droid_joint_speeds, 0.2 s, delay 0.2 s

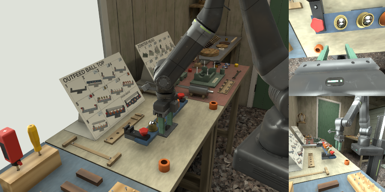R joints -36 38 106 0 36 23, 417 182 110, 0 0 -100, 23 -97 0, 55. Torso joints 502. Base. Camera -100 785 633, 65 -62 -44, -71 -70 -4

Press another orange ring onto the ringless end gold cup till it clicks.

[-0.49, 0.23, 0.01, 0.00, -0.24, 0.48, 0.50, 0.000, 0.000, 0.000, 0.00]
